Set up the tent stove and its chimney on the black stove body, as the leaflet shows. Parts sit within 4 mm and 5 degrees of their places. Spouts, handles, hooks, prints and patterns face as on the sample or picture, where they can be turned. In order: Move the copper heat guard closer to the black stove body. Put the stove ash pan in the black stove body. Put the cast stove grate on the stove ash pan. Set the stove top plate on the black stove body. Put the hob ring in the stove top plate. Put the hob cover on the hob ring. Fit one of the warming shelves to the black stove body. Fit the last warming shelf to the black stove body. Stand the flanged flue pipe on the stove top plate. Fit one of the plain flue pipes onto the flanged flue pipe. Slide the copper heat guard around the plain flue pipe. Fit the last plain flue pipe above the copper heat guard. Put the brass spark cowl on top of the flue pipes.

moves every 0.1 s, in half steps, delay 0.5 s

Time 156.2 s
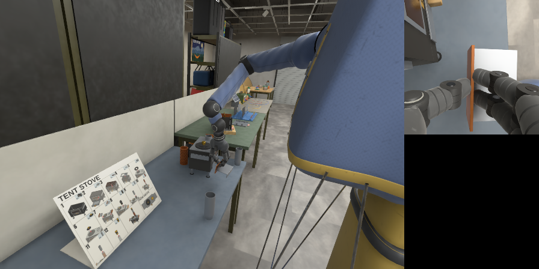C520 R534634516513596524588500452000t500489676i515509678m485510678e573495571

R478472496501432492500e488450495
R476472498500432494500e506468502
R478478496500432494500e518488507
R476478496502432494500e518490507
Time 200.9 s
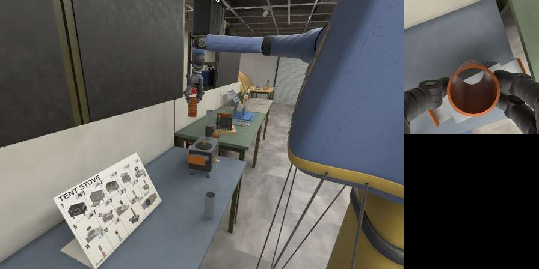C520 R490555584489599511572500570049t500464676i515536678m485535678e608462579

R587496512e580484495
R578524509
R544540503
R512534499
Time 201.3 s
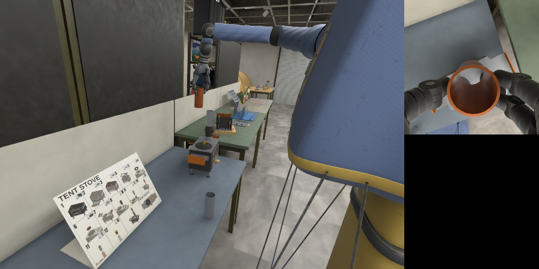C520 R502541586489599511572500570049t500464676i515536678m485535678e621451578

R498516498500500498500
R498500496
hold
hold
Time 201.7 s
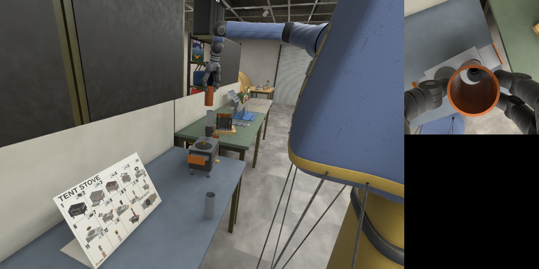C520 R519543589489599511572500570049t500464676i515536678m485535678e635452578

hold
hold
R500500496
R500502494
